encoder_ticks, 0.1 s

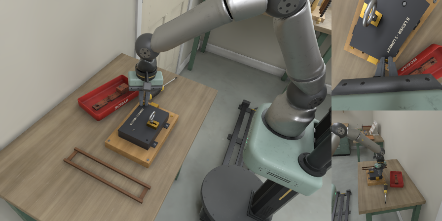R joints -34 34 -15 97 11 51 70, 535 216 80, 0 0 -100, 82 58 0, 8. Torso joints 478. Camera 268 756 665, 22 -66 -72, -90 -43 12
1656,2433,1879,3150,2170,2623,2845,8,478

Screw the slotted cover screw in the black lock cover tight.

1602,2444,1806,3151,2224,2628,3111,0,477
